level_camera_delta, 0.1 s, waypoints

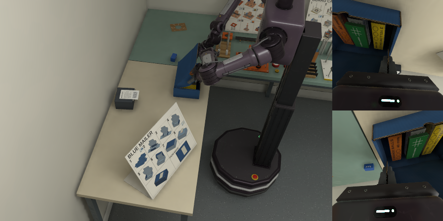R 177 1426 1679, -57 82 9, -24 -6 -97, 2. L 144 1424 1462, -57 82 9, -7 6 -100, 2. Base. Camera 2382, 0 76 65, 100 0 0

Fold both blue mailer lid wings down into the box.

R510520500508495520498 L510520496500505521498 B500500500
